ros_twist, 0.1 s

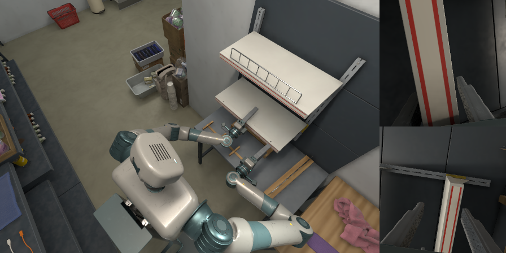R 614 -182 300, 99 -11 0, 0 0 -100, 70. L 787 5 305, 95 -8 30, -29 3 95, 54. Base. Camera 15 -234 1343, 35 38 -86, 69 -72 -4

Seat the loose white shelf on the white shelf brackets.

right_twist: {linear: {x: -0.004, y: -0.001, z: 0.002}, angular: {x: 0.00, y: 0.00, z: 0.00}}
right_gripper: {position: 0.070}
left_twist: {linear: {x: -0.004, y: -0.007, z: -0.005}, angular: {x: 0.00, y: 0.00, z: 0.00}}
left_gripper: {position: 0.062}
cmd_vel: {linear: {x: 0.000, y: 0.000}, angular: {z: 0.00}}
